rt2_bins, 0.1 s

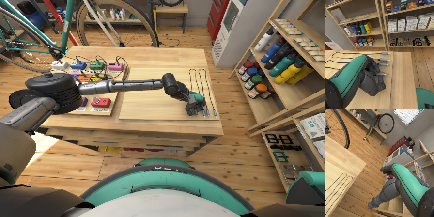R 572 -300 426, 0 0 -100, 100 0 0, 96, tips 15 -12 123, 21 106 124, 4 106 125, -13 107 122, -28 104 102. L 377 -140 5, -31 -20 -93, -53 85 0, 4, tips 18 -33 106, 18 -60 108, 7 -44 74, -10 -40 66, -21 -39 60. Base. Head 3 53. Camera 122 4 468, 51 3 -86, 5 -100 -1

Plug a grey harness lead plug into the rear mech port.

0 128 128 128 128 128 128 0 128 128 128 128 128 128 128 128 128 128 128 128 128 128 128 128 128 128 128 128 128 251 128 128 128 128 128 128 128 128 128 128 128 128 128 128 128 128 128 128 128 128
